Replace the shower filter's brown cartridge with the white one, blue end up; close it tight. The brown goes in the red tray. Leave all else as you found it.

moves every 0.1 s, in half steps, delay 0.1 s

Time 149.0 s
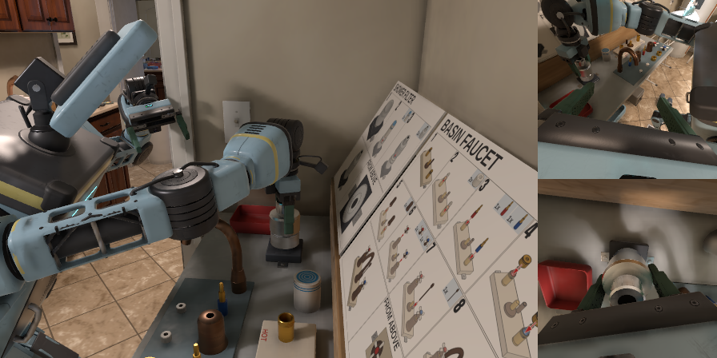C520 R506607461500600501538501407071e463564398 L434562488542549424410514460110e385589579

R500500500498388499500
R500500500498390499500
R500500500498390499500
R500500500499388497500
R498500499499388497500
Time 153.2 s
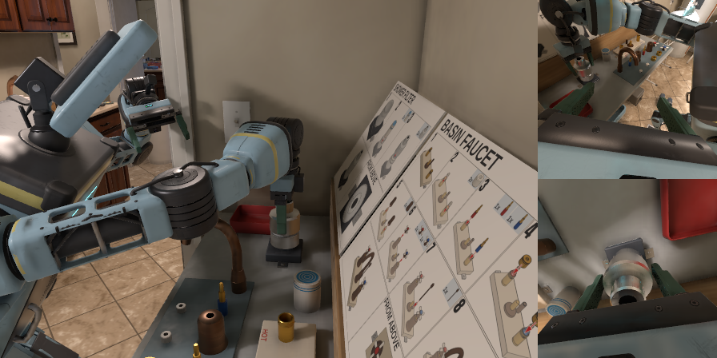C520 R506607461500600500539500592081e463564398 L434562488542549424410514460110e385589579

R500500500500610500500
R499500502500610500500
R500500500500610500500
R500500500500610500500
R500500500500612500500
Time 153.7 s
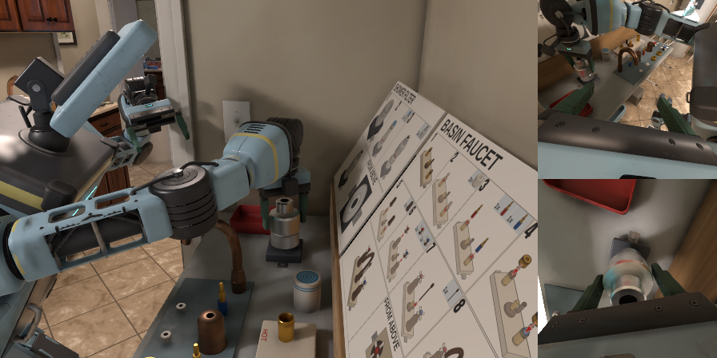C520 R506607461500600500599500513081e463564399 L434562488542549424410514460110e385589579

R500500500501612498500
R500500500501610498500
R500500500502610501500
R500500500502610501500
R500500500500610500500
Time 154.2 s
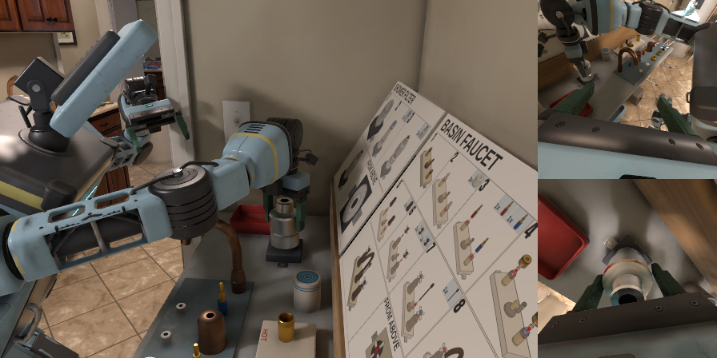C520 R506607461500600500561501421081e463564398 L434562488542549424410514460110e385589579

R500500500500612500500
R500500500500612500500
R501500498500610500500
R500500500500610500500
R500500500500586500500
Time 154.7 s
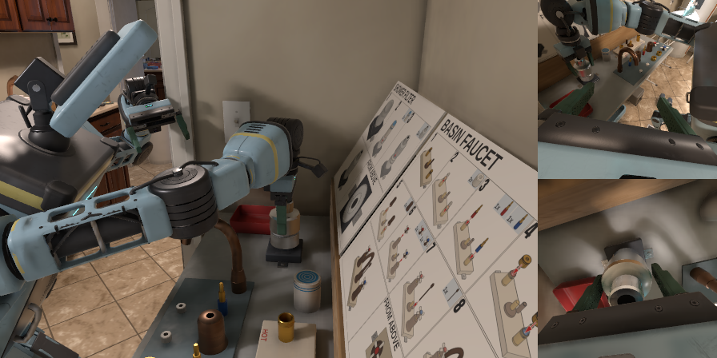C520 R506607461500600500462500407081e463564398 L434562488542549424410514460110e385589579

R500500500500542500500
hold
R500500500
R500500500500500500473
hold
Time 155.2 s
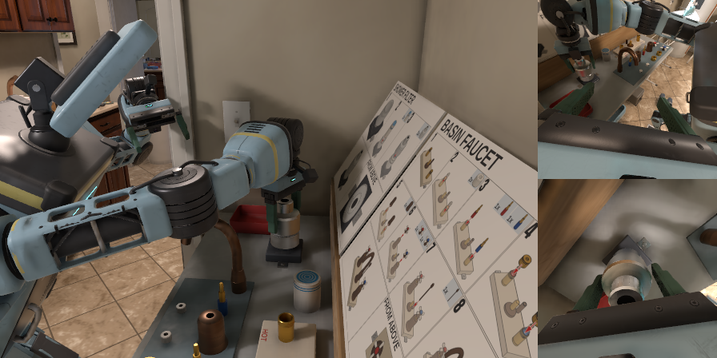C520 R506607461500600500437500422081e463564398 L434562488542549424410514460110e385589579

hold
hold
hold
hold
R498500499500474500500
R498500499500430500500
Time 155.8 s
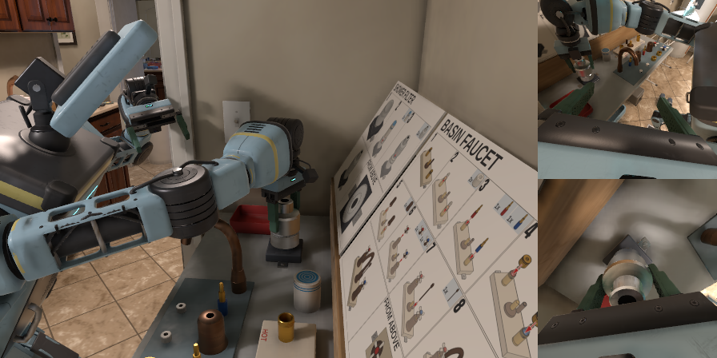C520 R506607461500600500439500421072e463564398 L434562488542549424410514460110e385589579

R498500499500400500500
R498500499498388499500
R498498499498386499500
R498498499498388499500
R498498499498388499500
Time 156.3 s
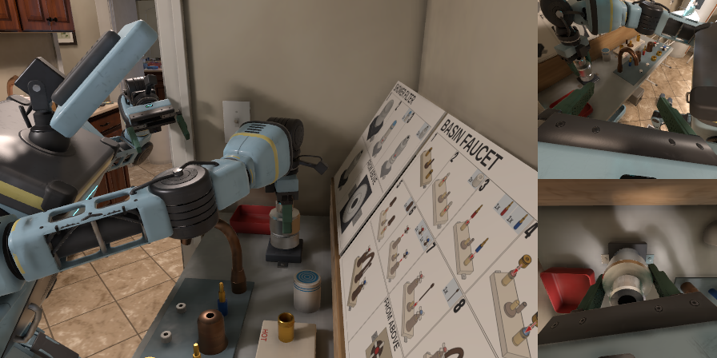C520 R506607461500600500528501404072e463564398 L434562488542549424410514460110e385589579

R498498499498388499500
R498498499498388499500
R498498499498388499500
R498498499498386499500
R498498499499386497500
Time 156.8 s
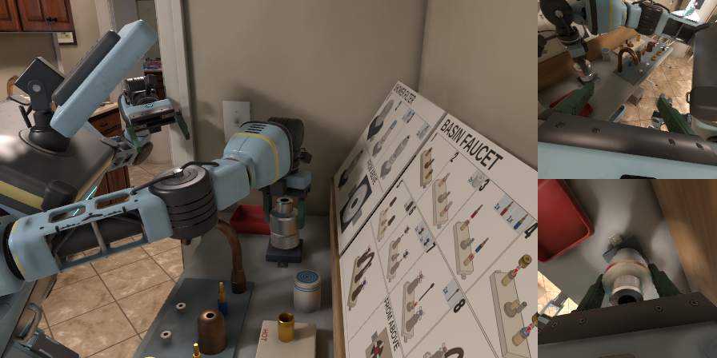C520 R506607461499600500597501475072e463564399 L434562488542549424410514460110e385589579

R498498499499388497500
R498498499499388497500
R498498499499386497500
R498496499501386498500
R498494499501388498500
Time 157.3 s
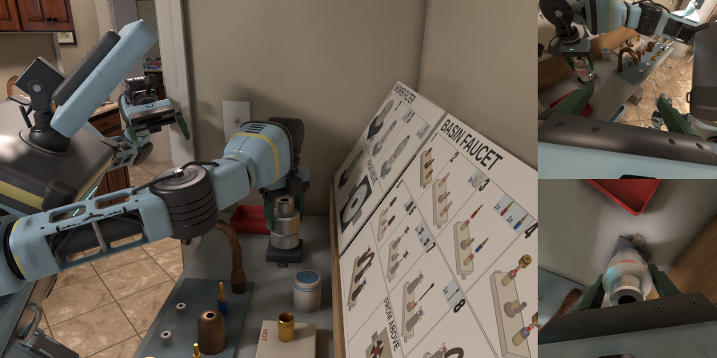C520 R506606461499600500570501572072e463564399 L434562488542549424410514460110e385589579

R498492499501388498500
R498490499501388498500
R498490499500388500500
R498488499500388500500
R498486499500388500500
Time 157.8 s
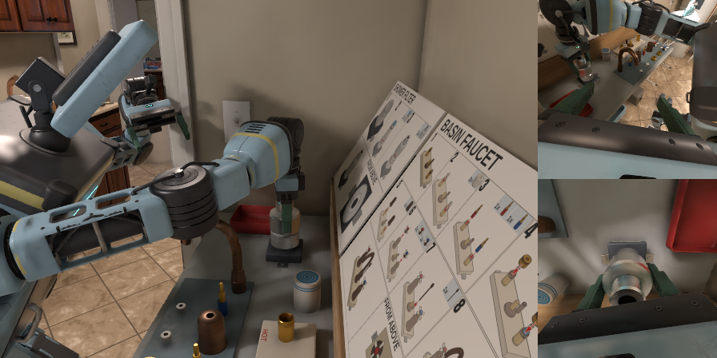C520 R506606461500600500473500596072e463564399 L434562488542549424410514460110e385589579

R500492500500414500500
R500498500500458500500
hold
hold
R500500500500500500500
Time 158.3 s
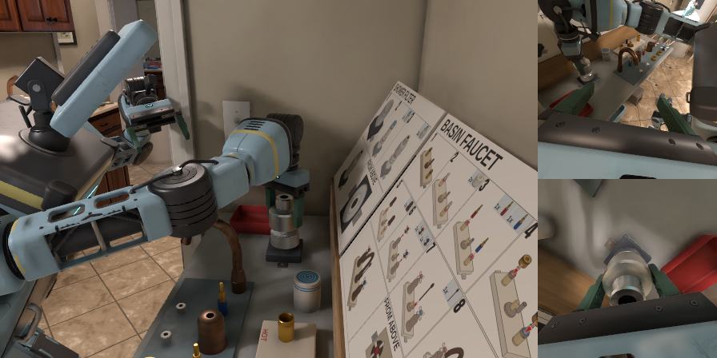C520 R506604461500600500430500572072e463563399 L434562488542549424410514460110e385589579

hold
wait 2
Re497480501
Re496468500
Re494470498
Re494472500
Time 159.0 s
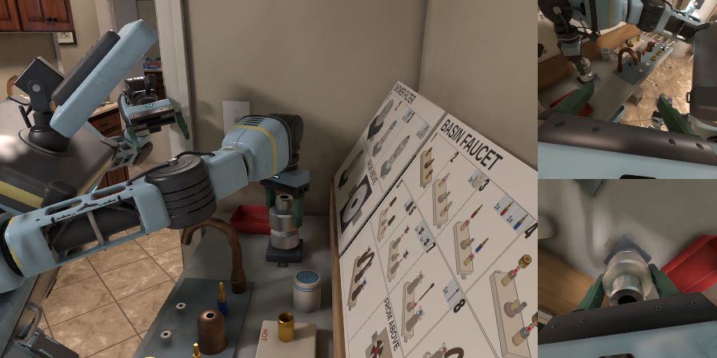C520 R506605461500600500430500572072e462559399 L434562488542549424410514460110e385589579

Re490466503
R500498500e490468505
Re489470506
Re489474506
hold
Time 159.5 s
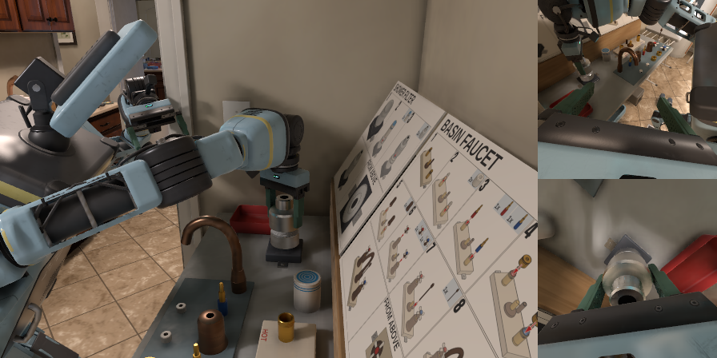C520 R506604461500600500430500572072e459550400 L434562488542549424410514460110e385589579

R500498500
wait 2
R500500500
hold
Re504510495
Re509522493
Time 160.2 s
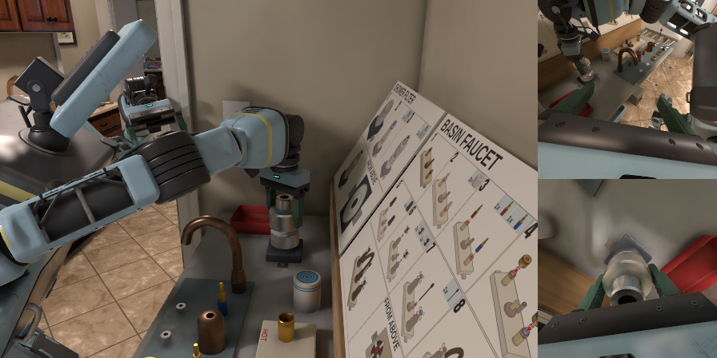C520 R506604461500600500430500572072e459551400 L434562488542549424410514460110e385589579

Re511528494
R500500500e509526495
Re507522498
R500494500e505524498
R500474500e499502504
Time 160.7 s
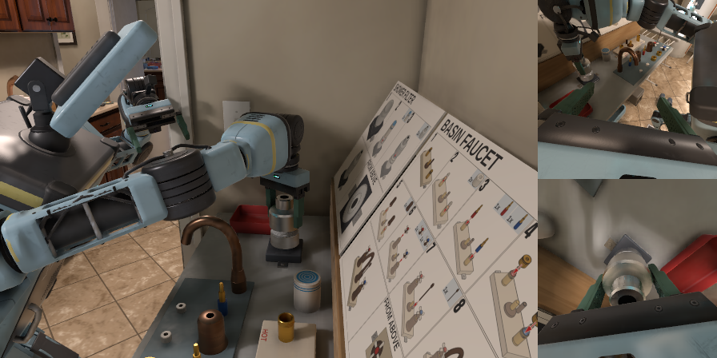C520 R506604461500600500430500572072e462558399 L434562488542549424410514460110e385589579

R500458500500508500500e491480507
R497458501500542500500e491478512
R491466501500576500500
R486474503500592500500
R480482503500598500500
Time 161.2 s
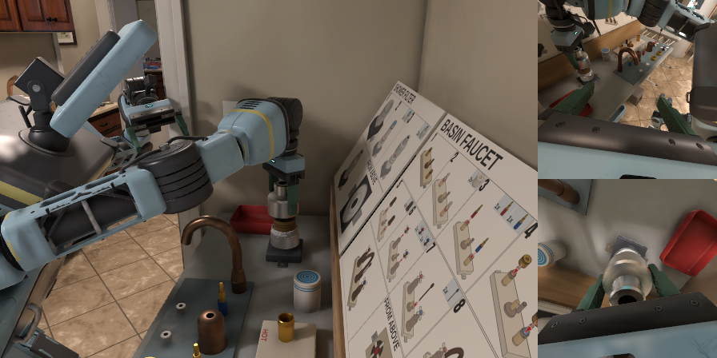C520 R504594461500600500471500596072e460553400 L434562488542549424410514460110e385589579

R471492504500600500500
R465496506500596500500
R464500505502596501500
R461502506502598501500
R461502506500600500500
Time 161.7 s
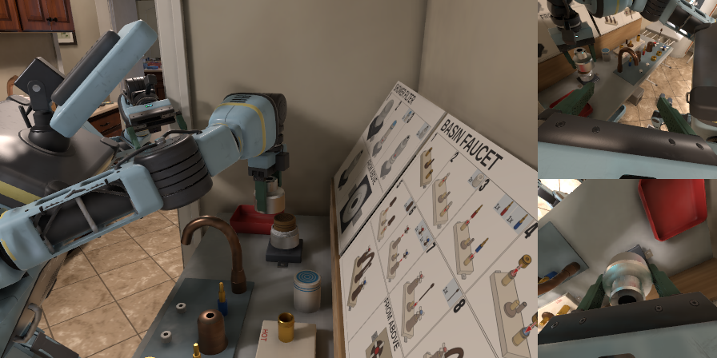C520 R495594462500600500559500581072e461550395 L434562488542549424410514460110e385589579

R458502507500598500500e496480488
R459504505502598501500e495474485
R462504504502600501500
R461504506502604501500
R463508507500606500500
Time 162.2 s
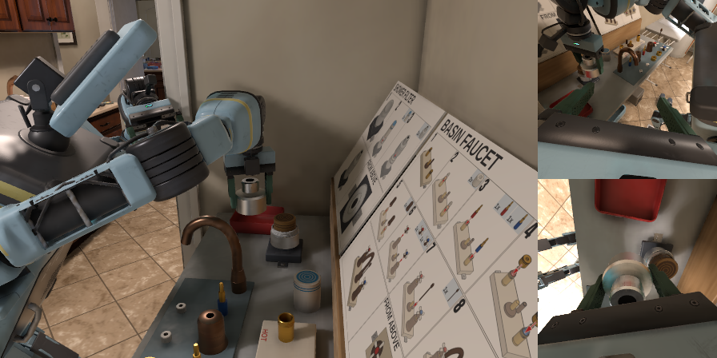C520 R484595464500600500600500500072e459544392 L434562488542549424410514460110e385589579

R466512504500606500500
R466528504502594501500
R466548504502572501500e497492497
R473572504500544500500
R486592503500518500500
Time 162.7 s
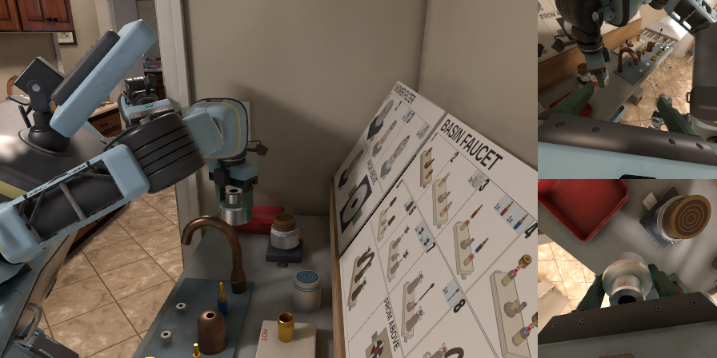C520 R476606465500600500573500432072e459542391 L434562488542549424410514460110e385589579

R497590501
R501570498
R500546500
R500532500
R500518500
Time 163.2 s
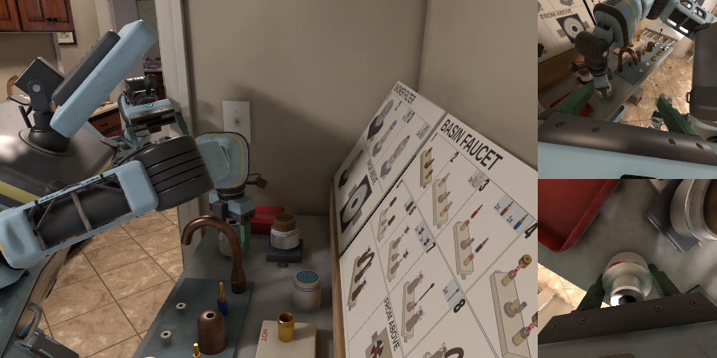C520 R475623465500600500572500431072e462550392 L434562488542549424410514460110e385589579

hold
hold
R500500500
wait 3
R500500500500500500519
hold
hold
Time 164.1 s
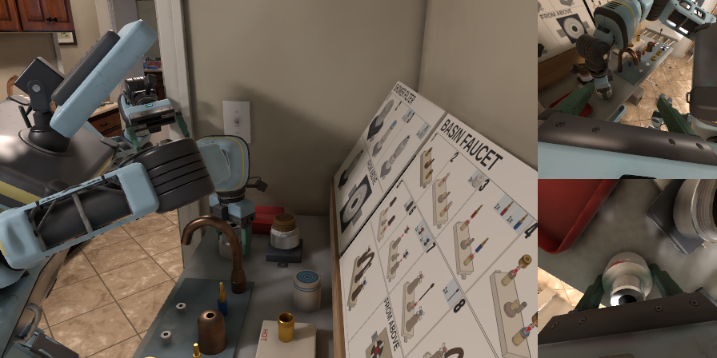C520 R475624465500600500572500431091e462551392 L434562488542549424410514460110e385589579

hold
R500498500
R500480500
R500456500
R500430500
R500410500501500498490
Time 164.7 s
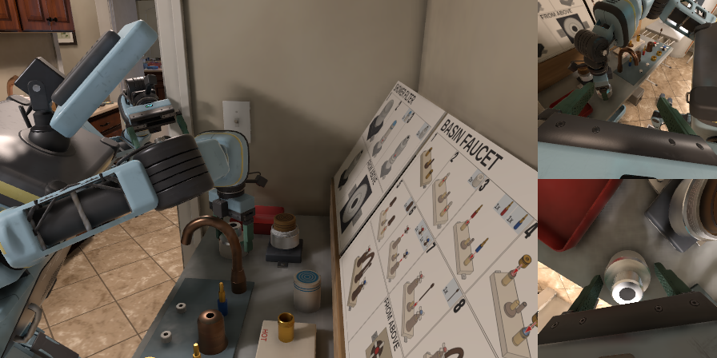C520 R475617465500600500572500431091e460547391 L434562488542549424410514460110e385589579

R514412497505502493500
R532428495512506485500
R552456495521508474500
R566478491528510466500
R573488490534510464500e498482439
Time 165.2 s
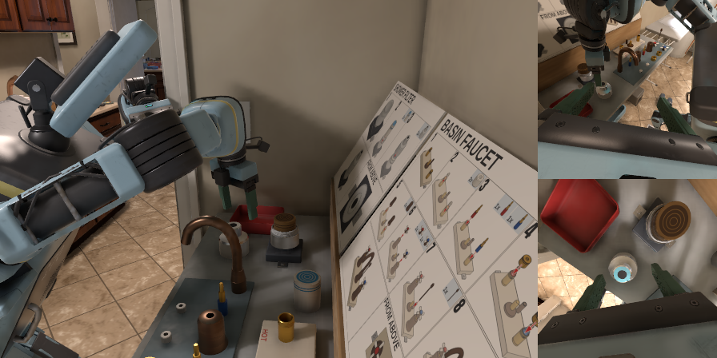C520 R483599464515598512569498427081e458538382 L434562488542549424410514460110e385589579

R575488489534510462500
R573488488532510461500
R568488490531510465500
R550490492523508475500
R530494495515504484500
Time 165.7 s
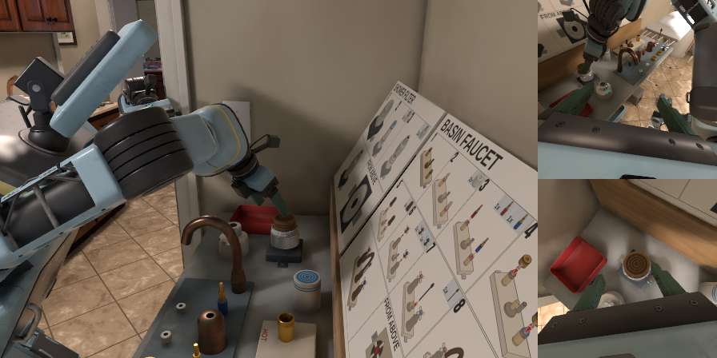C520 R503596462548580536560499420081e458536369 L434562488542549424410514460110e385589579

R518496498508502490500
R509498499505502493500
R504500500
hold
hold
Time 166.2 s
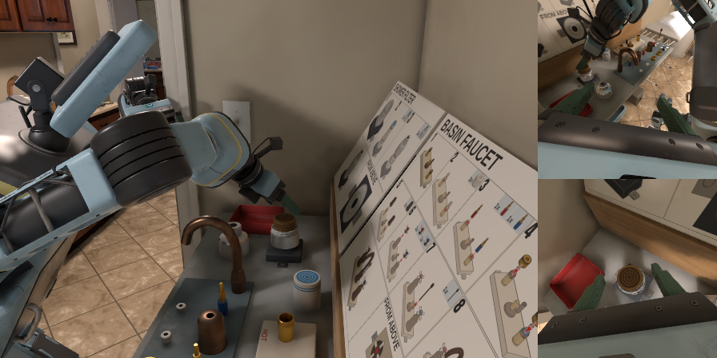C520 R506595461554574539559500419081e458537367 L434562488542549424410514460110e385589579

hold
R509520506500500500492
R515542510
R512548509e509518514
R503538503
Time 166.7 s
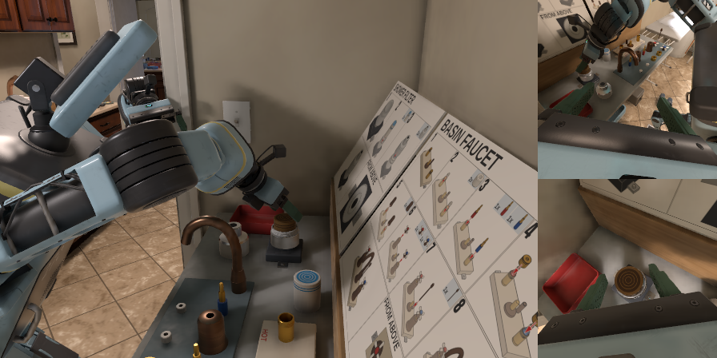C520 R509602463554574539559500419073e460540370 L434562488542549424410514460110e385589579

R498520499
R498508499
hold
hold
R500500500500500500462
hold
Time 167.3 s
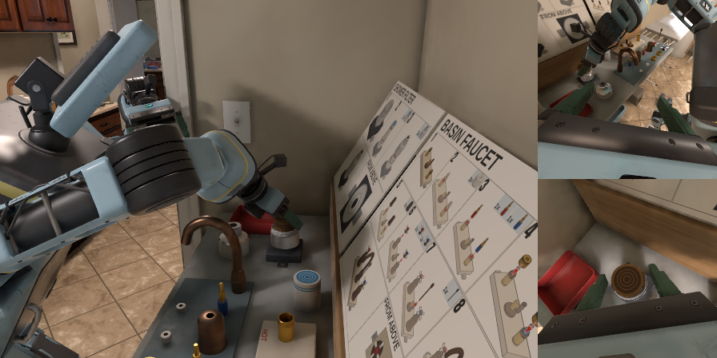C520 R509605463554574539559500419072e460541370 L434562488542549424410514460110e385589579

hold
hold
R500496500
R500476500
R500450500
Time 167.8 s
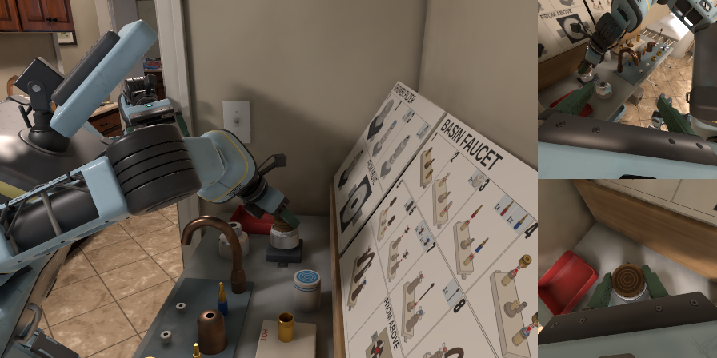C520 R508604463554574539559500419051e460540370 L434562488542549424410514460110e385589579

R498426506
R489418517500496500500
R468444550500486500500e488476525
R450478579500476500500e494490547
R439500594500472500500
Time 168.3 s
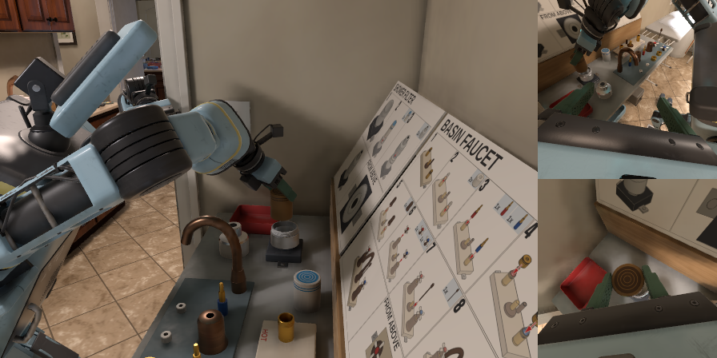C520 R504588470551574543564500424051e457535375 L434562488542549424410514460110e385589579

R439508594500474500500
R442522587501480498500
R450534577501488498500
R462534558502494501500
R477528536
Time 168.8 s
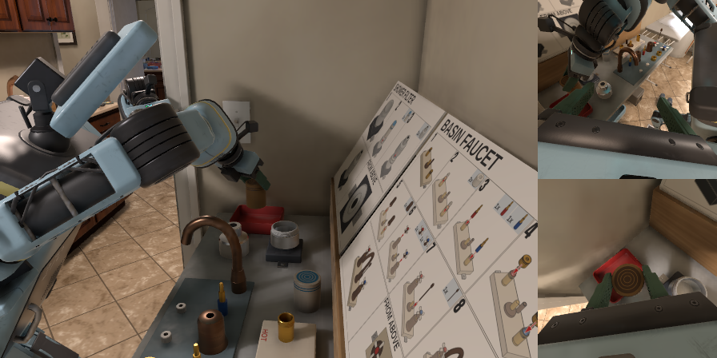C520 R489594493543574551577499437051e457539391 L434562488542549424410514460110e385589579

R490516515e495498519
R496506505e495494507
Re499498502
hold
R500498500
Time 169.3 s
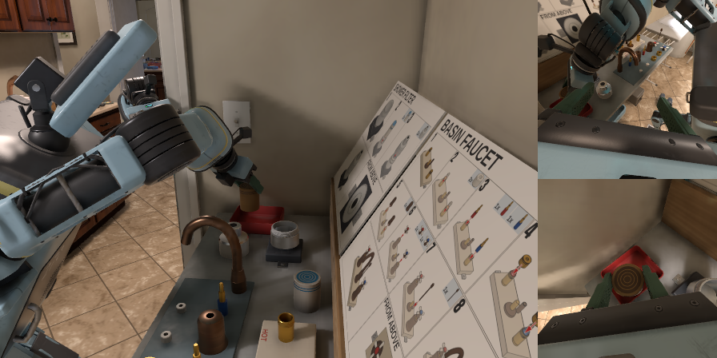C520 R487597497542574552577500437051e456539393 L434562488542549424410514460110e385589579

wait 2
Re510518495
Re520538493
R500500500e522546494
Re520546493
R502502505e517546500
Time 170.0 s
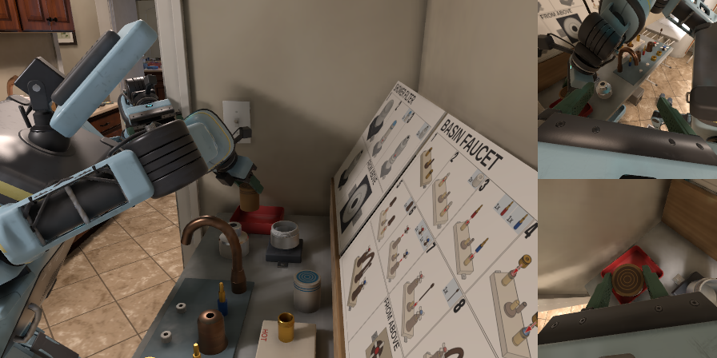C520 R487597497542574552577500437051e461548392 L434562488542549424410514460110e385589579

R512510518
R521524528
R521544530
R517554522
R509548510
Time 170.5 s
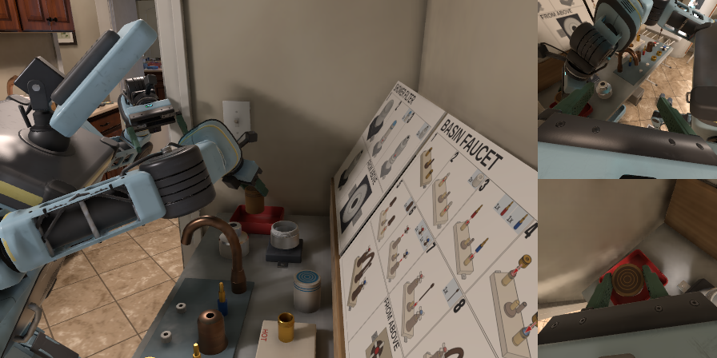C520 R491604502542574552577500437051e462557398 L434562488542549424410514460110e385589579

R503534503
R498526499
R498520499
R500510500
hold
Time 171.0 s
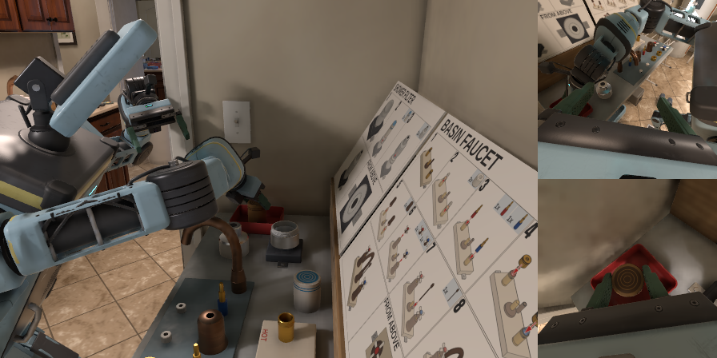C520 R491612503543574552577500437051e462561399 L434562488542549424410514460110e385589579

hold
R500502500500500500521
hold
hold
R500500500
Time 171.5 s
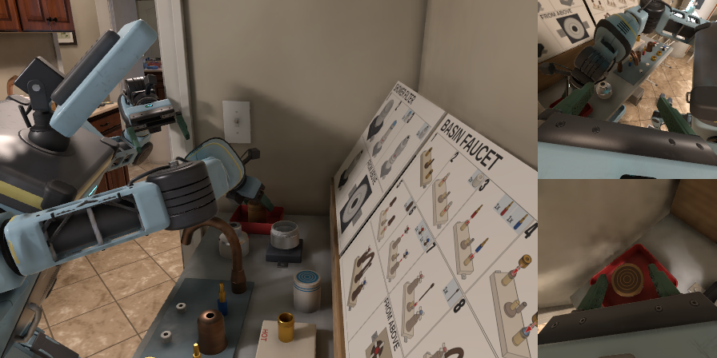C520 R491612503543574552577500437072e462561399 L434562488542549424410514460110e385589579

R500492500
R500470500
R503446493500502500512
R510432469499504502500
R515434446497508503500
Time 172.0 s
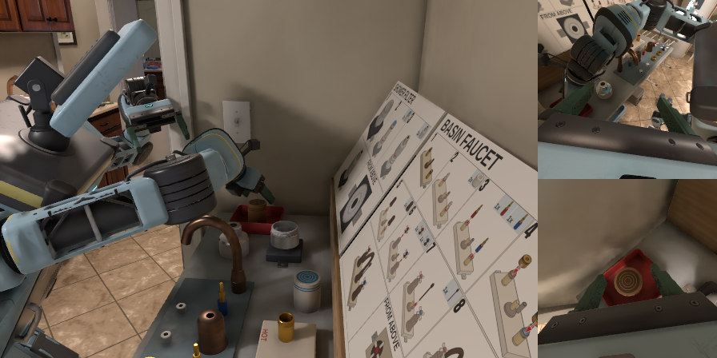C520 R492602500543574551576500436084e462556396 L434562489542549424410514460110e385589579

R521458418496512505500e505462433
R526482401496514505500
R529492393496514505500
R530492391496516505500
R527492393495516507500
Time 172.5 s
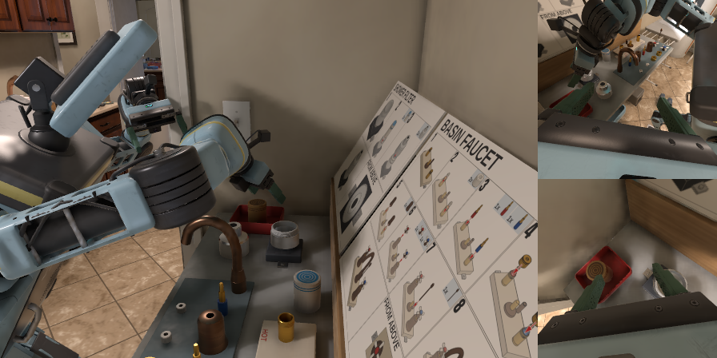C520 R499595474546578543568501426084e464550375 L434562488542549424410514460110e385589579

R527492393495516507500e493488420
R529492393495516507500e488486422
R529490393496516505500
R527492393494514504500
R527496394493514506500
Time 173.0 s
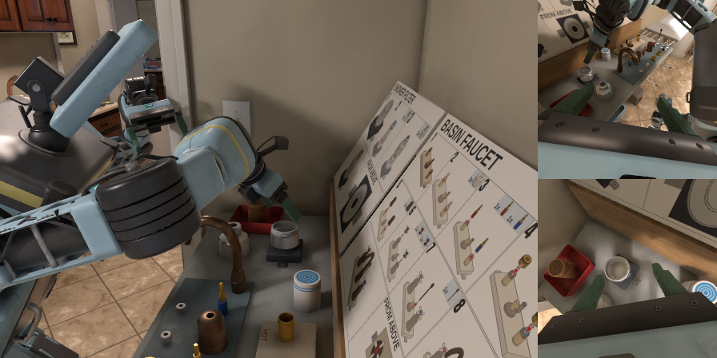C520 R507593445548581533556501417084e461548353 L434562488542549424410514460110e385589579

R528506397495514507500
R529520400496512505500e478510431
R530534402497510503500
R527534416499508502500
R517528440499506502500
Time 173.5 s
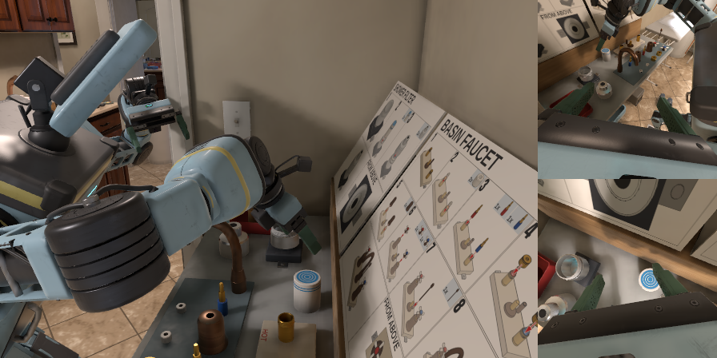C520 R514599418547584526547500412084e456553335 L434562488542549424410514460110e385589579

R512514464
R507508481497502501500
R504506489
hold
hold
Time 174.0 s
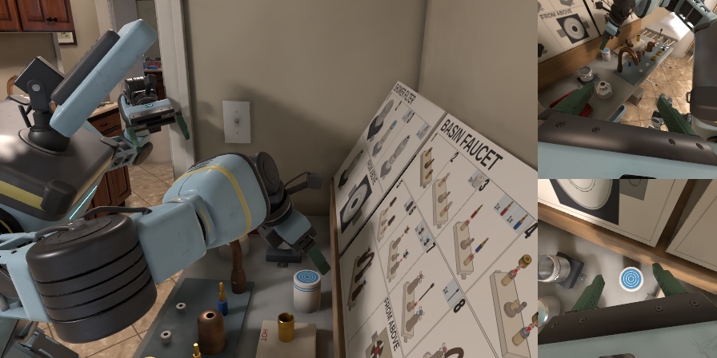C520 R516601413547585524546500411084e454554332 L434562488542549424410514460110e385589579

hold
R501516498500500500488
R501534496
R501546496
R501548496
R499540497e501514496
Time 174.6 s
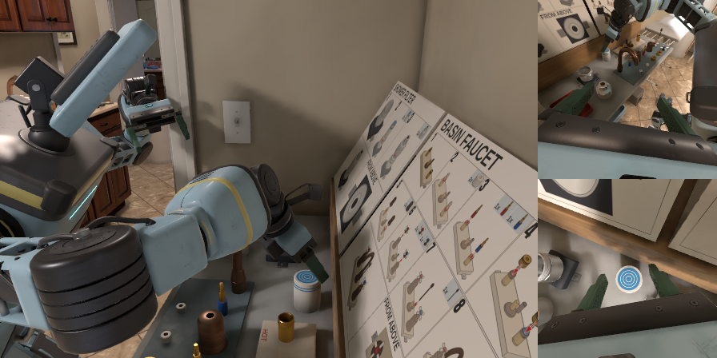C520 R516609412547585524546500411072e455559331 L434562488542549424410514460110e385589579

R498530499e501508498
R500514500e500502500
hold
R500498500
hold
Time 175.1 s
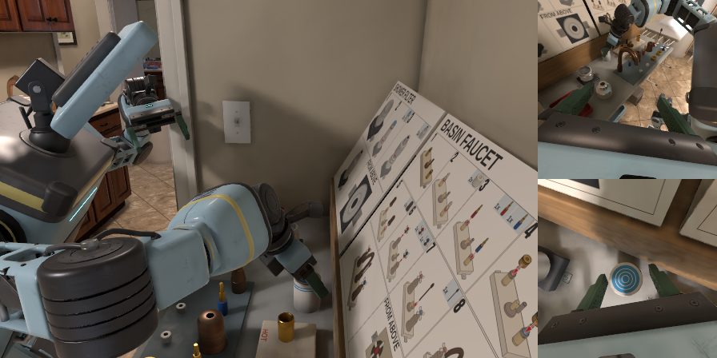C520 R516614412547585524546500411072e455560331 L434562488542549424410514460110e385589579

R500502500500500500462
hold
hold
hold
R500496500
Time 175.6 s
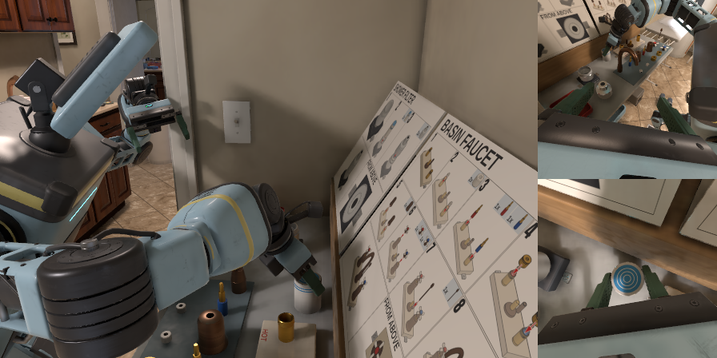C520 R516614412547585524546500411051e455560331 L434562488542549424410514460110e385589579

R500474500
R502444501
R500418500
R497402507
R493410534500496500500e502454529
